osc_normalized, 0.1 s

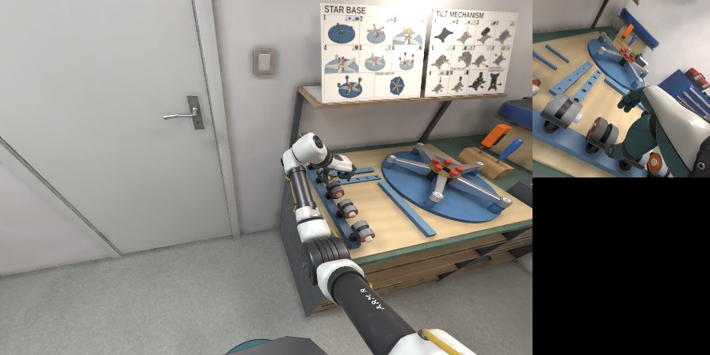R 585 -404 142, 0 -26 -97, 0 -97 26, 66, tips 15 6 124, 23 87 126, 7 88 126, -10 41 66, -22 39 60. Base. Head -13 35. Camera 139 -16 608, 72 -18 -67, -22 -98 3

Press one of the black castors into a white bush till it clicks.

[0.002, -0.012, -0.007, 0.000, 0.000, 0.000, -0.37, 0.000, 0.000, 0.000, 0.000, 0.000, 0.000, 0.000, 0.000, 0.000, 0.000, 0.000, 0.000, 0.000, 0.000, 0.000, 0.000, -0.005, 0.000, 0.000, 0.000]
